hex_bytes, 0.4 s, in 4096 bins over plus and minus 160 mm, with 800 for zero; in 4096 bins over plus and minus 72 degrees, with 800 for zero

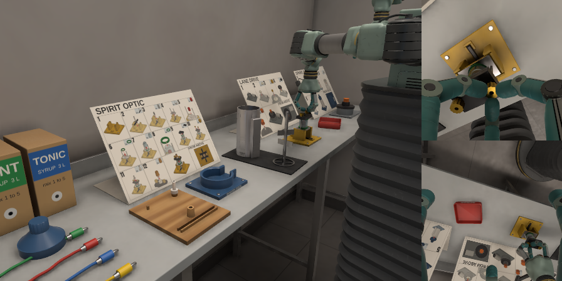R 737 87 1445, 0 100 0, -79 0 -61, 142, tips 0 -82 147, 71 41 147, -71 41 147. L 438 326 1390, 0 100 0, 67 0 74, 12, tips 0 14 132, 12 -7 132, -13 -7 132. Base. Camera 458, 0 32 95, 100 1 0

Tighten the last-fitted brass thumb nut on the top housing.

8008008008008008000008008008008008008008008008008047FA8018057FED65FFF800800800800800800800800800800800800
